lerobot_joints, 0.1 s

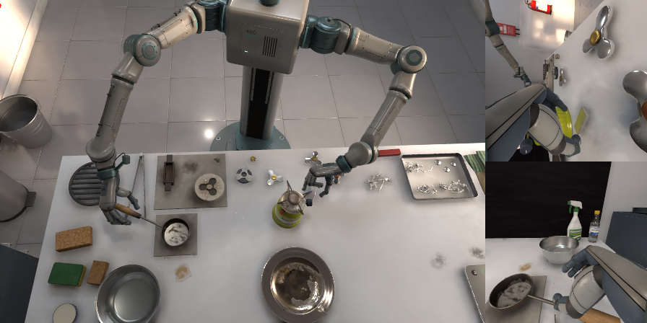R joints 102 30 24 46 51 -36 -39, 763 -278 867, 18 61 -77, 98 -11 14, 42, tips 15 19 121, 21 76 122, 4 76 123, -12 77 120, -28 79 107. L joints 98 88 55 107 136 36 33, 505 296 796, 67 -9 -74, 12 99 -1, 29, tips 15 -14 122, 15 -80 123, 6 -36 87, -8 -31 78, -19 -32 71. Torso joints 757. Camera 1012 108 1879, -46 -7 -89, -23 97 4
{"right_j1.pos": 102.0, "right_j2.pos": 30.4, "right_j3.pos": 23.5, "right_j4.pos": 46.4, "right_j5.pos": 51.0, "right_j6.pos": -36.2, "right_j7.pos": -38.7, "right_grip.pos": 45, "right_thumb_x.pos": 14.8, "right_thumb_y.pos": 19.1, "right_thumb_z.pos": 121.5, "right_index_x.pos": 21.2, "right_index_y.pos": 76.1, "right_index_z.pos": 122.5, "right_middle_x.pos": 4.0, "right_middle_y.pos": 76.2, "right_middle_z.pos": 122.7, "right_ring_x.pos": -12.4, "right_ring_y.pos": 76.8, "right_ring_z.pos": 119.6, "right_little_x.pos": -27.6, "right_little_y.pos": 78.5, "right_little_z.pos": 107.1, "left_j1.pos": 97.9, "left_j2.pos": 87.5, "left_j3.pos": 54.9, "left_j4.pos": 106.6, "left_j5.pos": 136.2, "left_j6.pos": 36.0, "left_j7.pos": 32.8, "left_grip.pos": 31, "left_thumb_x.pos": 14.9, "left_thumb_y.pos": -14.5, "left_thumb_z.pos": 122.0, "left_index_x.pos": 15.3, "left_index_y.pos": -80.1, "left_index_z.pos": 122.8, "left_middle_x.pos": 5.9, "left_middle_y.pos": -36.0, "left_middle_z.pos": 87.0, "left_ring_x.pos": -8.2, "left_ring_y.pos": -31.2, "left_ring_z.pos": 78.1, "left_little_x.pos": -18.8, "left_little_y.pos": -32.0, "left_little_z.pos": 71.2, "t1.pos": 757.5}

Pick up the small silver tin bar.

{"right_j1.pos": 102.0, "right_j2.pos": 30.4, "right_j3.pos": 23.5, "right_j4.pos": 46.3, "right_j5.pos": 51.0, "right_j6.pos": -36.3, "right_j7.pos": -38.6, "right_grip.pos": 45, "right_thumb_x.pos": 14.6, "right_thumb_y.pos": 18.8, "right_thumb_z.pos": 121.5, "right_index_x.pos": 21.2, "right_index_y.pos": 76.2, "right_index_z.pos": 122.5, "right_middle_x.pos": 4.1, "right_middle_y.pos": 76.3, "right_middle_z.pos": 122.6, "right_ring_x.pos": -12.4, "right_ring_y.pos": 76.7, "right_ring_z.pos": 119.6, "right_little_x.pos": -27.6, "right_little_y.pos": 78.2, "right_little_z.pos": 107.2, "left_j1.pos": 97.0, "left_j2.pos": 86.3, "left_j3.pos": 54.6, "left_j4.pos": 105.0, "left_j5.pos": 138.9, "left_j6.pos": 35.9, "left_j7.pos": 29.9, "left_grip.pos": 24, "left_thumb_x.pos": 14.9, "left_thumb_y.pos": -18.5, "left_thumb_z.pos": 122.0, "left_index_x.pos": 15.3, "left_index_y.pos": -74.1, "left_index_z.pos": 122.8, "left_middle_x.pos": 6.7, "left_middle_y.pos": -36.5, "left_middle_z.pos": 86.6, "left_ring_x.pos": -8.3, "left_ring_y.pos": -31.1, "left_ring_z.pos": 77.9, "left_little_x.pos": -18.3, "left_little_y.pos": -32.1, "left_little_z.pos": 71.1, "t1.pos": 757.5}
